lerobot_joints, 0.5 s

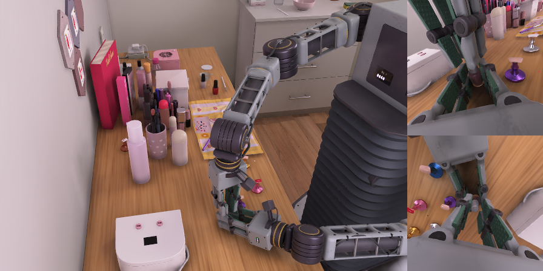R joints 81 -5 -86 43 -100 87 -48, 680 79 794, 0 0 -100, 100 9 0, 22. L joints 13 16 -13 87 83 -47 112, 676 86 745, 56 -80 -22, -82 -57 0, 25. Torso joints 232. Camera 970 671 1520, -28 -75 -60, -94 35 1
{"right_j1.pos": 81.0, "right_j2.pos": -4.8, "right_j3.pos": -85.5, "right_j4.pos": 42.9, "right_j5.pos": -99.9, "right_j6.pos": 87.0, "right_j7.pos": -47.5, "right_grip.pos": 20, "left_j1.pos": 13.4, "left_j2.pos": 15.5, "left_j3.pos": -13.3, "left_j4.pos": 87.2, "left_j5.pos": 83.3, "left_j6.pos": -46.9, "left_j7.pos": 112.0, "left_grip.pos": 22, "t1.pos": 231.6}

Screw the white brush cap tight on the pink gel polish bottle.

{"right_j1.pos": 81.0, "right_j2.pos": -4.8, "right_j3.pos": -85.5, "right_j4.pos": 43.0, "right_j5.pos": -99.9, "right_j6.pos": 87.0, "right_j7.pos": -47.5, "right_grip.pos": 6, "left_j1.pos": 13.4, "left_j2.pos": 15.5, "left_j3.pos": -13.4, "left_j4.pos": 87.1, "left_j5.pos": 83.1, "left_j6.pos": -46.9, "left_j7.pos": 112.0, "left_grip.pos": 17, "t1.pos": 231.5}
